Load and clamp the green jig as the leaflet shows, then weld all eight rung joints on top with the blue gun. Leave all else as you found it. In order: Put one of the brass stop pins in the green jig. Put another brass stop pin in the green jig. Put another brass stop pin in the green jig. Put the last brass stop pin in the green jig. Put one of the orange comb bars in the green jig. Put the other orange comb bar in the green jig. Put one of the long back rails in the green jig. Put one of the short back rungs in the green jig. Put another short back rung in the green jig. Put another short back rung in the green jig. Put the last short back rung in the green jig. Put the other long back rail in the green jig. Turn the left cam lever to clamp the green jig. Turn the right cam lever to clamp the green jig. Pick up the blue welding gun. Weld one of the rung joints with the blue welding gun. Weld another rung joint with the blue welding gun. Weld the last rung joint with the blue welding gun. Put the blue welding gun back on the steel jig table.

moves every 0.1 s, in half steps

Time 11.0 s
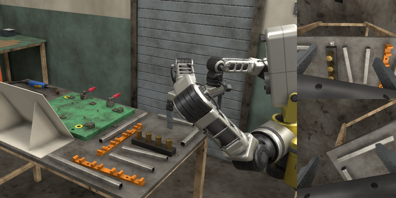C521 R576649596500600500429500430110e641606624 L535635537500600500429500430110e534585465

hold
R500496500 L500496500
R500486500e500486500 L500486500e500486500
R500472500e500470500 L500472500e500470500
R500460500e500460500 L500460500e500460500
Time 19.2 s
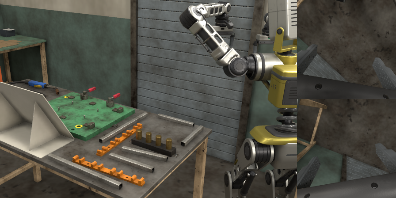C521 R668615710500600500400500492110e735572695 L599600690500600500400500492110e551551636

B545502545
B538501538
B530501530
L502498499 B523500522
B515500515
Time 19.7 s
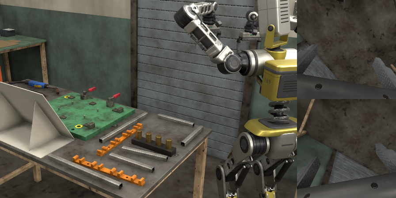C521 R650615731500600500403500477110e719572724 L584600702500600500403500477110e546551641

R502500499 L503500501 B507500507
R504498498 B503500503
B506500506
L500500500 B512500512
B519500518
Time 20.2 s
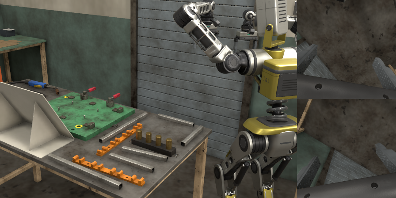C521 R645615736500600500404500473110e716572730 L581600704500600500404500473110e545551642

B524501523
R498502501 B529501528
L497500499 B534501533
B539501537
B544501542
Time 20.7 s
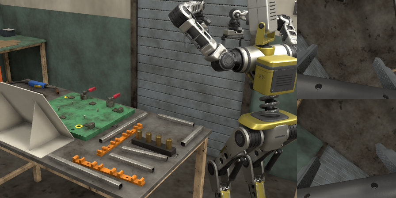C521 R628615750500600500407500463110e699572752 L568600711500600500407500462110e539551645

R498500501 B548502546
B552503550
B555503554
B559503558
B562503561
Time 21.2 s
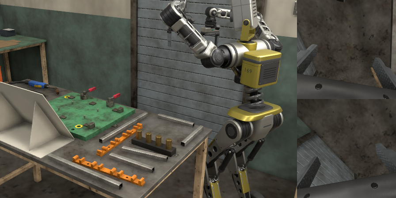C521 R595615770500600500416500445110e665572786 L544600720500600500417500445110e529551649

B565504563
B567504565
B569504567
B571505569
B572505570
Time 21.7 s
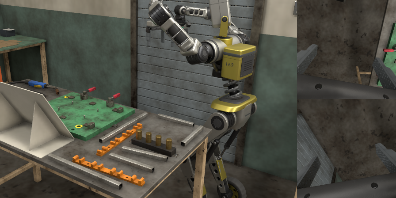C521 R549615786500600500433500426110e612572818 L512600724500600500433500426110e515551652

B573505571
B573505571
B572505570
R499500498 B572504570
B571504569
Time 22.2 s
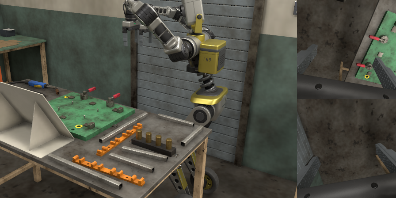C521 R502615789500600500453500412110e548572837 L481600720500600500453500412110e500551651

B570504568
B568504566
B565504564
B563504561
B560503558
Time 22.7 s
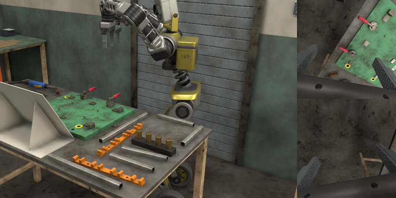C521 R449615778500600500479500402110e487572838 L448600707500600500479500402110e487551646

B556503555
B552503551
B549502547
B545501543
R501500502 B540501539
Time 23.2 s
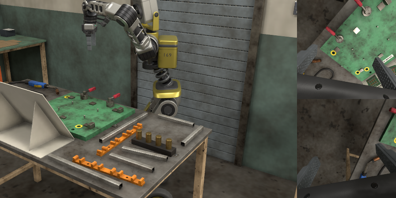C521 R418615764500600500497500400110e442572829 L430600693500600500497500400110e478551640

B535501534
B530501529
B525501524
B519501519
B513500514
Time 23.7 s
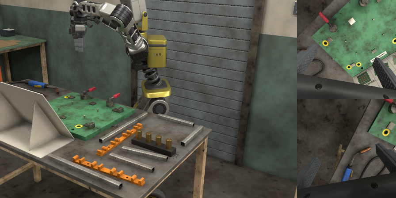C521 R398615752500600500509500400110e417572820 L418600683500600500509500400110e474551636

R501498502 L501500502 B508500508
B504500504
R501500502 B502500508
B504500518
R501500497 B507500530
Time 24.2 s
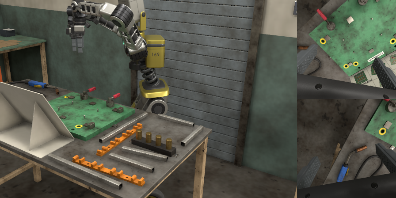C521 R396615749500600500512500401110e412572817 L418600680500600500512500401110e475551635

L499500498 B510500542
B512500552
L501500497 B514501560
B515501567
R499500498 B516501572
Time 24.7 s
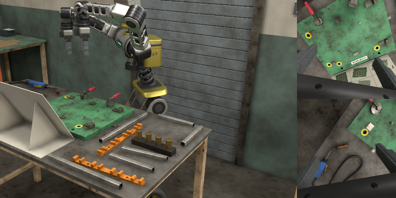C521 R390615725500600500533500406110e392572796 L426600663500600500533500406110e491551631

B517501575
B517501576
B516501575
B516501571
B515501566
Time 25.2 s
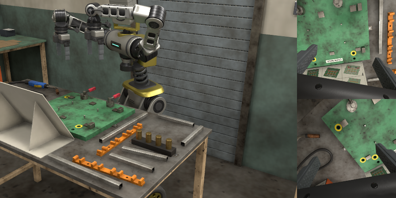C521 R391615693500600500558500419110e372572762 L443600644500600500558500419110e514551632

B513501559
B511501550
B509501540
B507500529
B504500517
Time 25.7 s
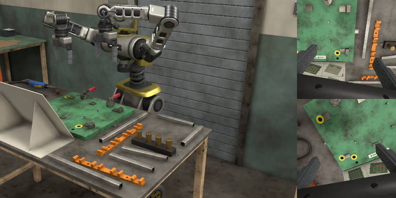C521 R395615675500600500571500430110e365572738 L455600635500600500571500430110e528551636

R499500503 L497500504
hold
hold
hold
hold
hold
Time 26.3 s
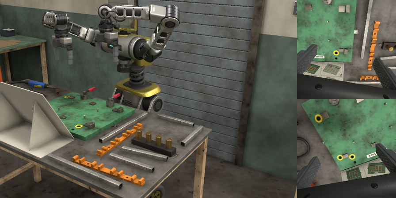C521 R396615673500600500572500431110e365572737 L457600635500600500573500431110e529551636

L498500496498500501500
L494500492495500504500
L489500485493500508500
L485500478489502510500
L482498471484502514500
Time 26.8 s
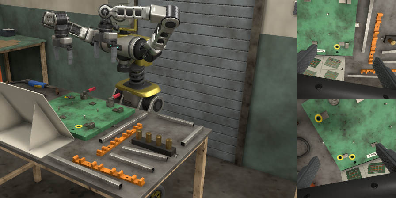C521 R396615673500600500572500431110e365572737 L454600631494600493572500431110e529551636

L476496463480502518500e511496508
L471492456476504520500e511494510
L466486452473508522500e511498508
L464480446470510525500e515500508
L463472445466512527500e518500509
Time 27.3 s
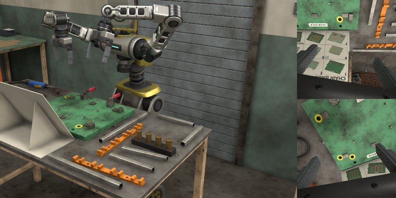C521 R396615673500600500572500431110e365572737 L445597618472591470568497426110e532550638

L462462443461514530500e518500509
L458454444456518529500e519500509
L456444450454522528500e520500510
L458434458449528528500e521500512
L459426469447532527500e524502513
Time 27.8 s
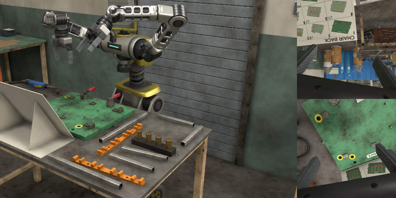C521 R396615673500600500572500431110e365572737 L435584605445565447556482419110e537550641

L462420480446534526500e523502511
L466420494444536522500e523504511
L474426506442536518500e523506511
L482436513445534515500e522508509
L489448514450532510500e521508508
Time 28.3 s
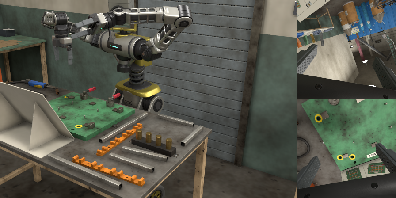C521 R396615673500600500572500431110e365572737 L426563604418523448535447422110e543551644

L497462512454530506500e520508506
L501476513456526501500e520510504
L503488516459526497500e519512502
L507504519461526492500e519512502
L510518522463526487500e519512502
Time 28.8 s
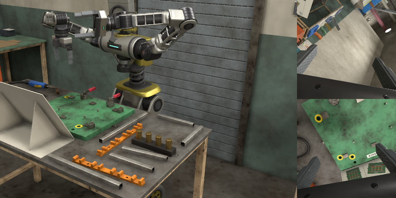C521 R396615673500600500572500431110e365572737 L427559609405506468513417446110e548553646

L513532523463526482500e517514503
L517546521465526477500e517512503
L522558518467526471500e517512503
L528572513469524466500e515512504
L535580508471522463500e515512504
